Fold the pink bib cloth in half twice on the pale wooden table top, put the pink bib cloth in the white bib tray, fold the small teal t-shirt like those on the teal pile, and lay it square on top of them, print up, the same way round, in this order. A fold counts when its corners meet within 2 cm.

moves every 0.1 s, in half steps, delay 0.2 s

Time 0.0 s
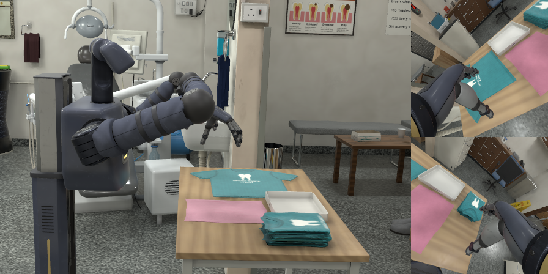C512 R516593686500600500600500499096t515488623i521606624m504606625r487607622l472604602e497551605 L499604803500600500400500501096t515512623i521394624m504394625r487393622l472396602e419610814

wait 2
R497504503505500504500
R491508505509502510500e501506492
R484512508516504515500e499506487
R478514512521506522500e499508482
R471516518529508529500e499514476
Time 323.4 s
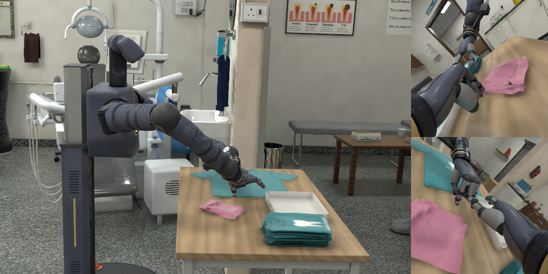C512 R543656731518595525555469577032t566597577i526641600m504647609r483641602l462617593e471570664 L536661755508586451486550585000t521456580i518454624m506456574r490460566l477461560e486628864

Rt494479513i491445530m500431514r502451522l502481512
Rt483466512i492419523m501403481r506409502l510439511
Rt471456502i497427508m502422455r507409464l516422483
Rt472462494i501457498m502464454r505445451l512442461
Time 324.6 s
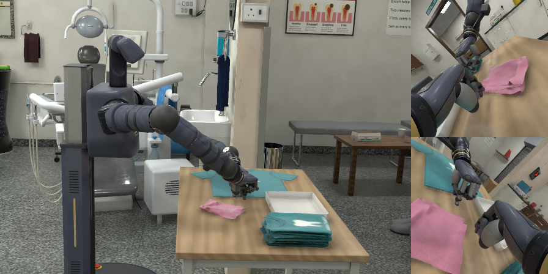C512 R543657731519594527553467578000t523545582i517548625m506543575r490540567l478539560e470574663 L536661755508586450486550585000t521456580i518454624m506456574r490460566l477461560e485628863

R498510504516488492500 L500502489496502498500
R498512506517486490500e492554493 L500504489494502500500e499504491
R498514504517486490500 L500506489494502500500e493516486
R498514504519486490500 L499508491494502500500
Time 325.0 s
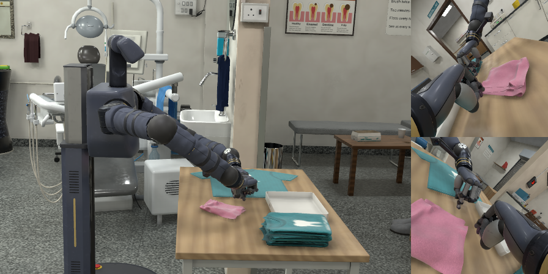C512 R543658732521590539544456578000t521544580i517547624m506544574r490540566l478539560e468583660 L536662752508585447488553584000t521456580i518454624m506456574r490460566l477461560e485630861

R500514506519486490500 L499510491494502500500
R501518509514488493500 L501510492
R500520511 L499516491
R501520509 L500518494
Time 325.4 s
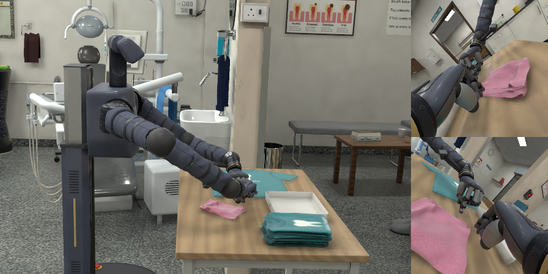C512 R543661734523582553533443575000t521544580i518547624m506544574r490540566l478539560e469592662 L536664750507582443489557581000t521456580i518454624m506456574r490460566l477461560e483634858

R499518508 L500516496
R500514506 L499514497
R501510503 L498512499
R499506502 L500508500
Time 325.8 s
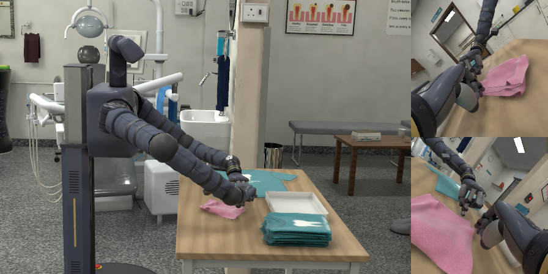C512 R543666736522581554531441575000t521544580i518547624m506544574r490540566l478539560e471595663 L536667749507582443489557581000t521456580i518454624m506456574r490460566l477461560e482636856

hold
hold
Li499498501
hold
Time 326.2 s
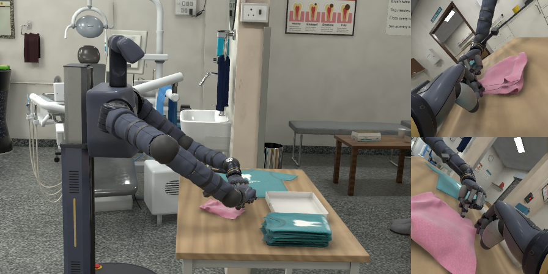C512 R543667736522581554531441575000t521544580i518547624m506544574r490540566l478539560e471596663 L536669749507582443489557581000t521456580i518454624m506456574r490460566l477461560e482636855

Li499497501
R502500501 Li500499500
R504500502
R503502503
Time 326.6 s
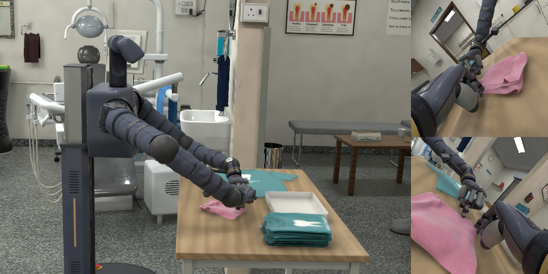C512 R543667736522581554531441575000t521544580i518547624m506544574r490540566l478539560e471596663 L536669749507582443489557581000t521456580i517452625m506456574r490460566l477461560e482636855

R503504503 Li500501500
Li500500501
R502504501
R500506500
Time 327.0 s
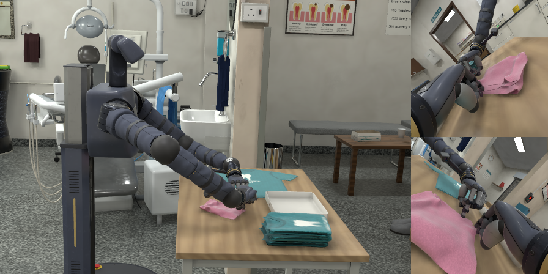C512 R544667737522581554531441575000t521544580i518547624m506544574r490540566l478539560e472596664 L536669749507582443489557581000t521456580i517452625m506456574r490460566l477461560e482636855

R500506500
R500506500
R500506500
R500504500
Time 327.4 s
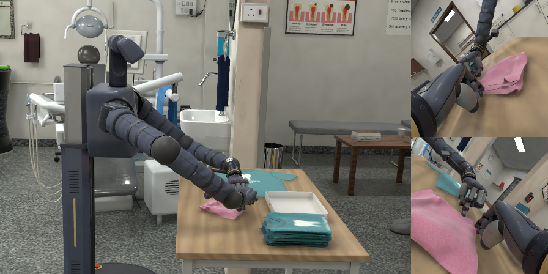C512 R544669737522581554531441575000t521544580i518547624m506544574r490540566l478539560e472597665 L536669749507582443489557581000t521456580i517453624m506456574r490460566l477461560e482636855

hold
R500502500
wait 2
R499500502
hold
R501500503
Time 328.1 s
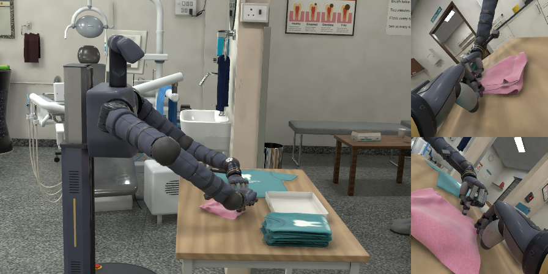C512 R544669737522581554531441575000t521544580i518547624m506544574r490540566l478539560e472598665 L536669749507582443489557581000t521456580i517453624m506456574r490460566l477461560e482636855

R502500505i499501500
R501500507
R501500507
R501500507i499503501
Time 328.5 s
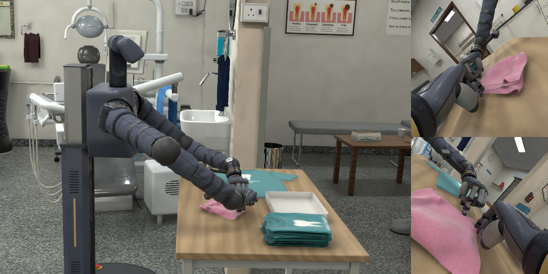C512 R544669738522581554531441575000t521544580i517547624m506544574r490540566l478539560e473598665 L536669749507582443489557581000t521456580i517453624m506456574r490460566l477461560e482636855

R501500507
R501500507
R502500505
R503500503
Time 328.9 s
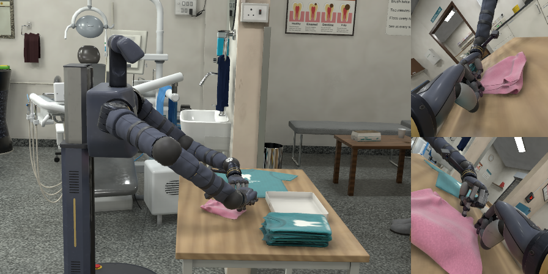C512 R544669739522581554531442575000t521544580i517548625m506544574r490540566l478539560e473598666 L536669749507582443489557581000t521456580i518453624m506456574r490460566l477461560e482636855

R501500503i500499500
hold
hold
hold
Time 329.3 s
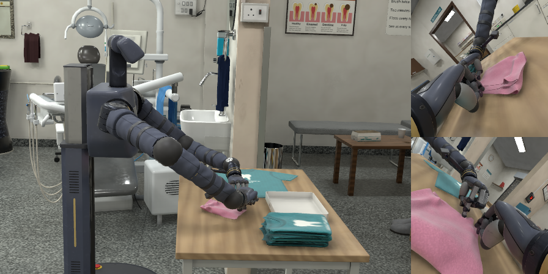C512 R545669740522581554531441575000t521544580i517548625m506544574r490540566l478539560e473598666 L536669749507582443489557581000t521456580i518453624m506456574r490460566l477461560e482636855

R500496500
R500492500
R500488500
R500486500
R502484496
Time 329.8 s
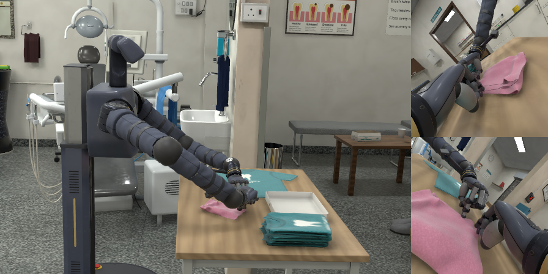C512 R545668740522581554531441575000t521544580i517548625m506544574r490540566l478539560e473597666 L536669749507582443489557581000t521456580i518453624m506456574r490460566l477461560e482636855

R502484490
R504484484
R506486481
R506488481
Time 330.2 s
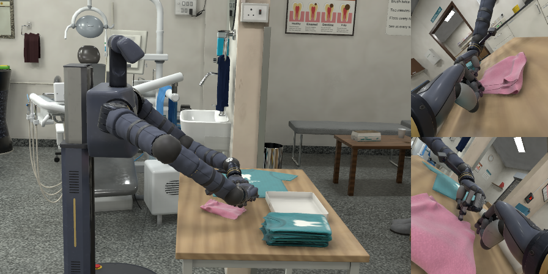C512 R545665738522581554531441575000t521544580i517548625m506544574r490540566l478539560e472595664 L536669749507582443489557581000t521456580i518453624m506456574r490460566l477461560e482636855

R504492480
R504494484
R503496488
hold
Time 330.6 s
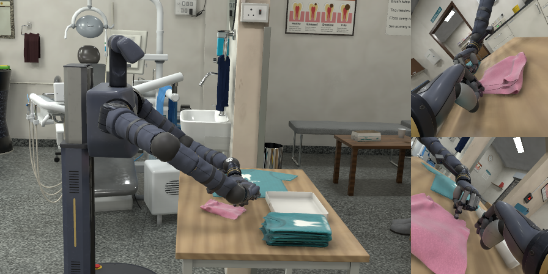C512 R546663734522581554531442575000t521544580i517548625m506544574r490540566l478539560e472594664 L536669749507582443489557581000t521456580i518453624m506456574r490460566l477461560e482636855

R501500498
hold
hold
R499500502
R497502503
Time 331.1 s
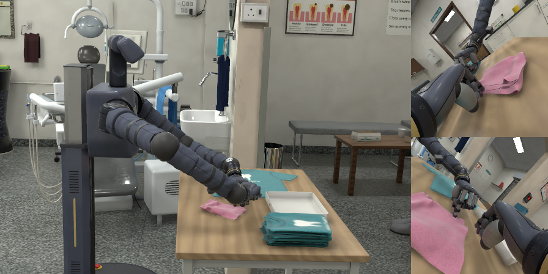C512 R547662733522581554531441575000t521544580i517548625m506544574r490540566l478539560e471594663 L536669749507582443489557581000t521456580i518453624m506456574r490460566l477461560e482636855

R493504506
R493504506
R493506508
R493508508
